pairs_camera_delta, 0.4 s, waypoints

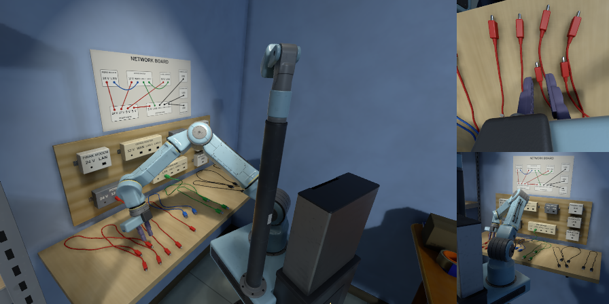R -305 314 795, 31 94 12, -53 28 -80, 19. Base. Camera 1496, 6 -93 -36

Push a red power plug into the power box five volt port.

position x=-2 y=+28 z=+11 rotation rx=+0.0 ry=+0.5 rz=+0.2 | base forward=+0 left=+0 turn_left=+0.0
